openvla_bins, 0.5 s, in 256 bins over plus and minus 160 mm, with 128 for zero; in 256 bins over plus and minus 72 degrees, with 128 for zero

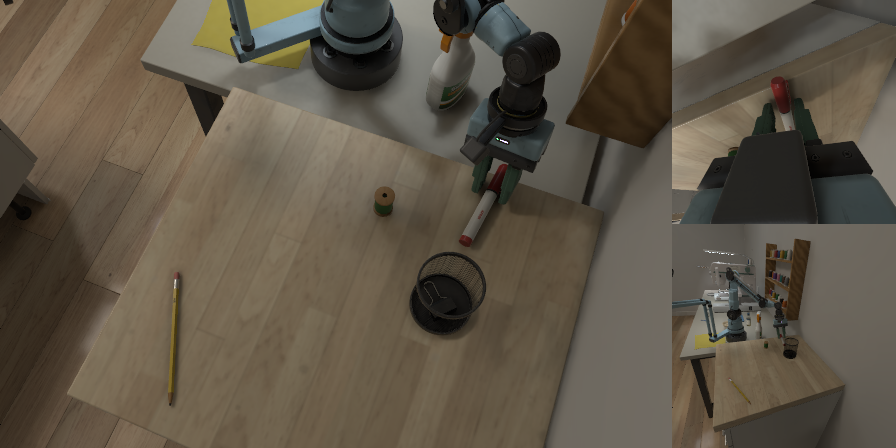R 220 -52 868, 0 63 78, 85 41 -33, 30. Camera 809, -1 -38 -93

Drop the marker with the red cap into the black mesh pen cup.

128 128 129 128 128 128 0
